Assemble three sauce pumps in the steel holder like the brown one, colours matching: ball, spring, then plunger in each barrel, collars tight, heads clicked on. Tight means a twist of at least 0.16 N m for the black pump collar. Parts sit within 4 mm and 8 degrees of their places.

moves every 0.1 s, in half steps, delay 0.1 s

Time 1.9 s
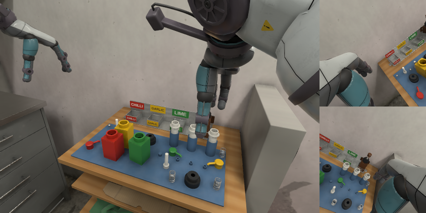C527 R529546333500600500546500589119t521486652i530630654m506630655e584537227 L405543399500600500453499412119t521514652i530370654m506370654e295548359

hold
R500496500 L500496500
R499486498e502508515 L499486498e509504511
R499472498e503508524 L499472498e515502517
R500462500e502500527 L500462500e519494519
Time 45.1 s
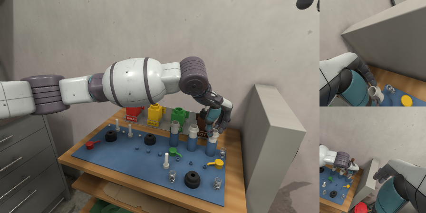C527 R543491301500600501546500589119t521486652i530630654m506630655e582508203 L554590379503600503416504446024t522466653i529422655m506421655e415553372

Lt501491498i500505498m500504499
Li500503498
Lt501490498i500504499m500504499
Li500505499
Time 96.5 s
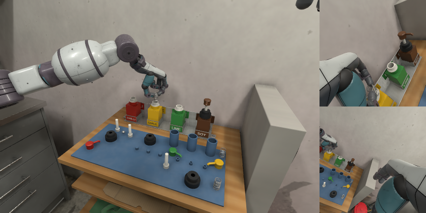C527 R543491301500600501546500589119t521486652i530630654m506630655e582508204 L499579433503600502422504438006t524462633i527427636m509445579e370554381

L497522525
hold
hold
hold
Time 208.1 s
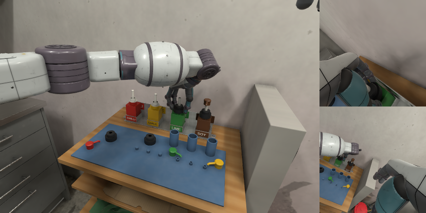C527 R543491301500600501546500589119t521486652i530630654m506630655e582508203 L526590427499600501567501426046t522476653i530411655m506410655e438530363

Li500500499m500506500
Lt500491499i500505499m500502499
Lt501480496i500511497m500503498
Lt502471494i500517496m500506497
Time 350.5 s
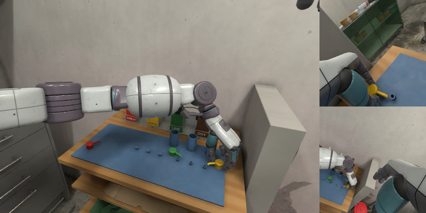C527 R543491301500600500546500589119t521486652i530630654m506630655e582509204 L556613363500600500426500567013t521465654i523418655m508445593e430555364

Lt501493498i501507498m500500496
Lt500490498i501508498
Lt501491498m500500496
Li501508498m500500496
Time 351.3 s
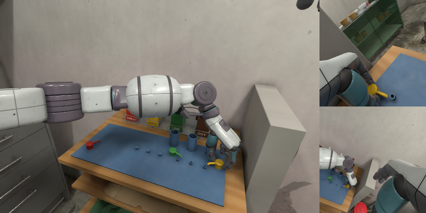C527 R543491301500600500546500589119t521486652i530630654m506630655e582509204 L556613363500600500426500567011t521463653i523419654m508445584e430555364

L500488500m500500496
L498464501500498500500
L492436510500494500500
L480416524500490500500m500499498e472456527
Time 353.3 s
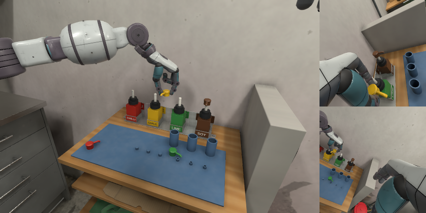C527 R543491301500600500546500589119t521486652i530630654m506630655e583509204 L508569424501600500402501481012t521463653i523419654m509444578e377529384

L448506565500472500500
L466516544500480500500
L482516525503490501500
hold
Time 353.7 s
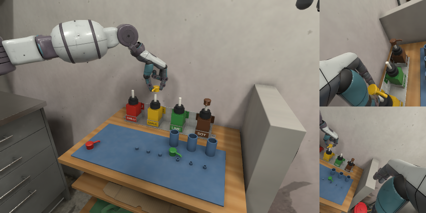C527 R543491301500600500546500589119t521486652i530630654m506630655e583509204 L499570436501600500407501464012t521463653i523419654m509444578e369528384

hold
L502500499500500500500
hold
L500502500500498500500
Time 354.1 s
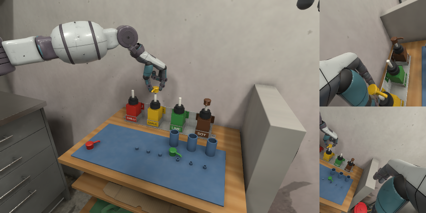C527 R543491301500600500546500589119t521486652i530630654m506630655e583509204 L498571437501600500407501463012t521463653i523419654m509444578e369528384

L498502501500496500500
L498506501500496500500
L498510501
L500516500
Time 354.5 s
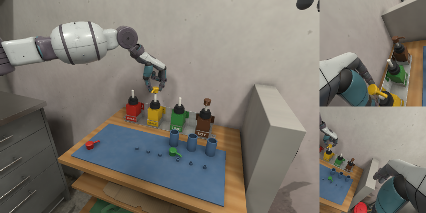C527 R543491301500600500546500589119t521486652i530630654m506630655e583509204 L498572437501600500408501461012t521463653i523419654m509444578e369529384

L500516500
L500512500
hold
hold
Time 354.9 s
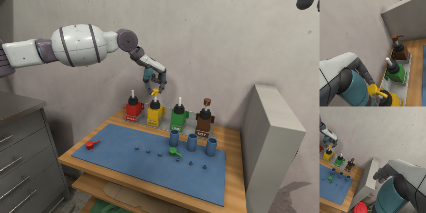C527 R543491301500600500546500589119t521486652i530630654m506630655e583509204 L498574437501600500408501461012t521463653i523419654m509444578e368530384

L500504500t501486496i502514496m500500501
Lt502478493i503521493
L500506500i503522493
L498508501
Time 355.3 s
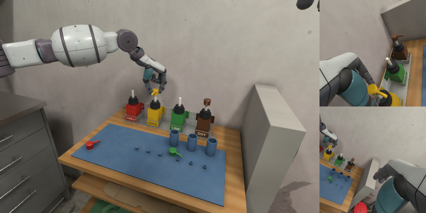C527 R543491301500600500546500589119t521486652i530630654m506630655e583509204 L498574437501600500408501461010t521462653i523420654m509444579e368530384

L498508501
L501510502m500500499
L501510502
L500512500
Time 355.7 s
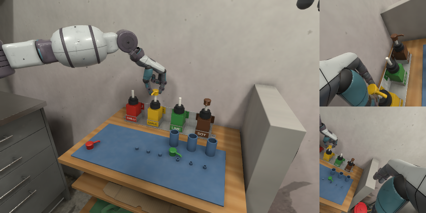C527 R543491301500600500546500589119t521486652i530630654m506630655e583509204 L498575437501600501408501461010t521462652i523420654m509444579e368531384

hold
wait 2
L499506503t502489497i502511497
L499504503t500501500i500501500
Li500499500
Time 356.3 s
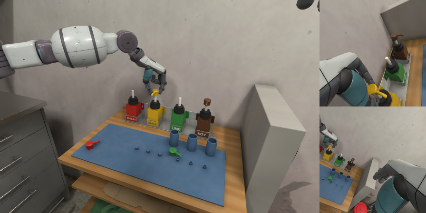C527 R543491301500600500546500589119t521486652i530630654m506630655e583509204 L498575437501600501408501461010t521462652i523420654m509444578e368531384

L500502500
Lt500500499i500499500
Lt500501500i500499500
Lt500505500i499495500m500500501
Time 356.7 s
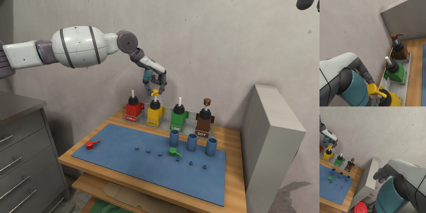C527 R543491301500600500546500589119t521486652i530630654m506630655e583509204 L498575437501600500408501461013t520464652i523418654m509444578e368531384

Lt501509501i499492500m500501506
Lm500500507
Li500497500m500500507
L501496502m500500507
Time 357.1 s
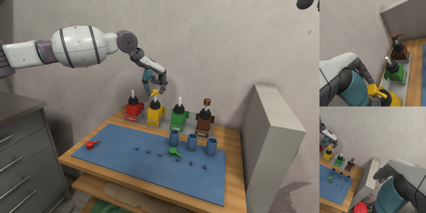C527 R543491301500600500546500589119t521486652i530630654m506630655e583509204 L498575437501600500408501461023t521471653i522411654m509445583e368531384

L500478500m500501506
L500460500m500500503e503474501
L500452500m500500503
L502458499
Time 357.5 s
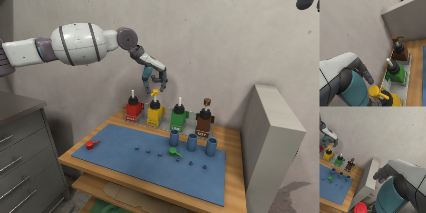C527 R543491301500600500546500589119t521486652i530630654m506630655e583509204 L498571437501600500408501461025t521473653i522410654m509445590e368528384

L501478497
Lm500500501
hold
hold
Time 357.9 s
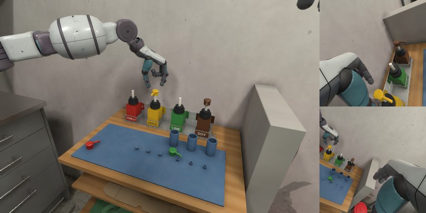C527 R543491301500600500546500589119t521486652i530630654m506630655e583509204 L498565437501600501408501461025t521473653i522410654m509445592e369526384

L500502500t500498500
L500502500t500495500i500504500
L498504501
Lt500496500i500504500
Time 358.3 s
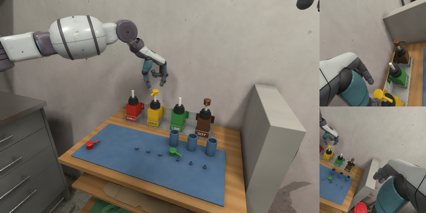C527 R543491301500600500546500589119t521486652i530630654m506630655e582509204 L498566437501600500408501461022t521470653i522412654m509446593e369526384

L498504501t500496500i500504500
L498504501t500496500i500504500
Lt500496500i500504500
L498502501t500496500i501504500
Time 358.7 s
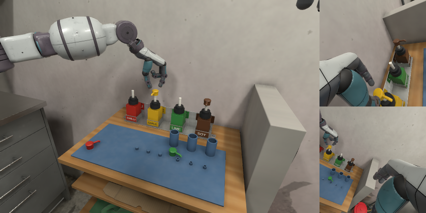C527 R543491301500600500546500589119t521486652i530630654m506630655e582509204 L498567437501600500408501461015t521466653i523416655m509446593e369526384

L498502501t500496500i501504500
L498504501t500496500i501504500
L497504499t500496500i500504500
Lt500496500i500504500
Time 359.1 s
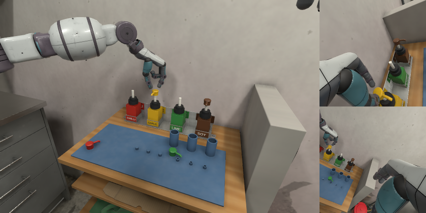C527 R543491301500600500546500589119t521486652i530630654m506630655e582509204 L497567437501600500408501461008t522461653i524421655m509445593e368527384

L498504501t500496500i500504500
Lt499496500i500504500
L500506500t499496500i500504500
L500508500t500496500i501504500
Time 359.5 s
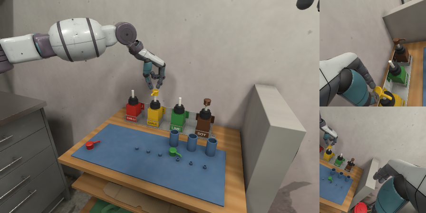C527 R543491301500600500546500589119t521486652i530630654m506630655e582509204 L497568437501600500408501461000t521456653i524426655m509445593e368527384

L500512500t500496500i500504500
L500512500t500496500i500504500
L500514500t500496500i500499500
L498516501t500499499i500501499
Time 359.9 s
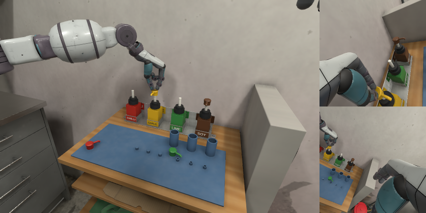C527 R543491301500600500546500589119t521486652i530630654m506630655e582509204 L497569437501600501408501461000t521452653i524429655m509445593e368528384

L498520501t501496498i501505498m500500498
L498524501i501507498m500501496
L498524501
L498526501m500500496
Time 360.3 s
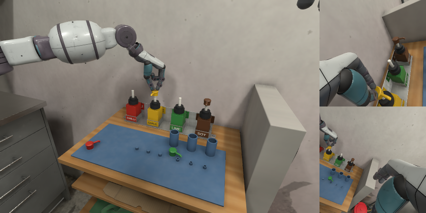C527 R543491301500600501546500589119t521486652i530630654m506630655e582509204 L497570437502600501408502461000t521451653i524428655m509446590e368529384

Lm500500496
hold
hold
Lm500499498
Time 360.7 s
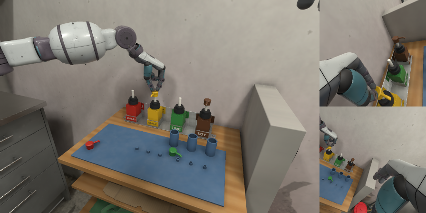C527 R543491301500600501546500589119t521486652i530630654m506630655e583509204 L497571437502600501408502461000t521451653i524428655m509446586e368529384

L495508499499496503500t501498499i501505499m500499499
L486488492499490503500t500507501i499496500m500500503
L466484474498474501500t500518501i498486500m500502505
L440490452500454500500t500521501i498482500m500501505e426502494
